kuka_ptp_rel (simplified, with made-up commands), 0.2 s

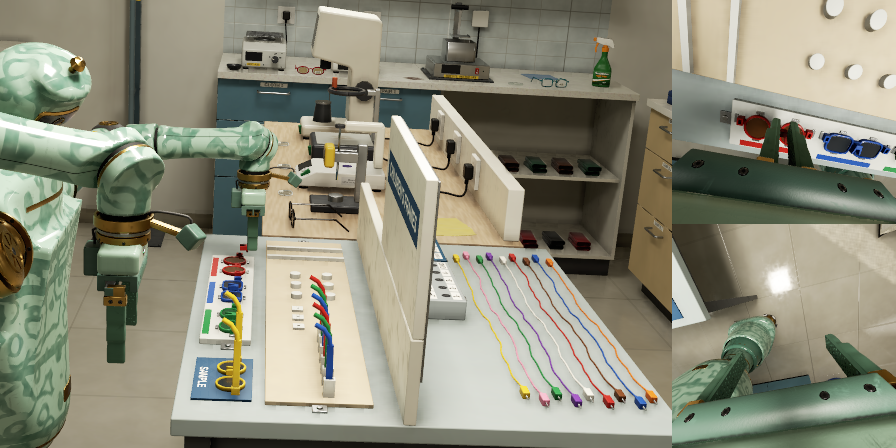R joints 34 139 -12 131 164 -91 45, 286 -378 228, 0 0 -100, 0 -100 0, 110. L joints 86 83 -73 89 126 -113 44, 437 545 61, 2 -1 -100, 1 -100 1, 12. Torso joints 289. Base. Camera 440 -1661 751, 7 96 -28, 100 -6 6

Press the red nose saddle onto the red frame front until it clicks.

R: PTP_REL {A1 0.14, A2 0.03, A3 -0.06, A4 0.07, A5 0.03, A6 -0.03, A7 0.00}
L: PTP_REL {A1 -0.50, A2 0.47, A3 -0.06, A4 -0.55, A5 -0.45, A6 0.68, A7 -1.44}
L: GRIP(0.0)
